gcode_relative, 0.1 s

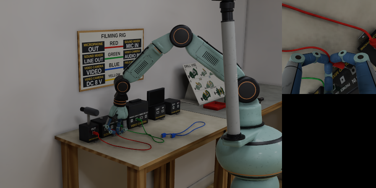R 456 351 38, 16 0 -99, 99 7 16, 4, tips 0 -9 133, 10 5 134, -9 4 133. Base. Camera -743 1527 603, 65 -73 -21, -75 -66 0

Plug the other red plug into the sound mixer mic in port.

G91 G1 X2.1 Y-1.0 Z-1.0 A0.0 B0.0 C0.0 S2.2
